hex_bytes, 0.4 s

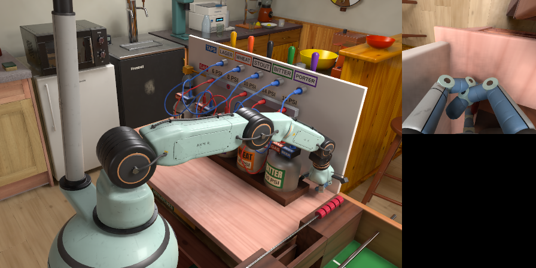R 501 831 1087, 26 95 18, -93 30 -24, 77, tips 0 20 116, -19 -9 90, -86 49 138. Base. Camera 844, 1 47 88, 100 -3 0

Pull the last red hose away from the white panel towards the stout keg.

9A27447C987888B7F875E8007EB81B8008008007F58067F9800800800
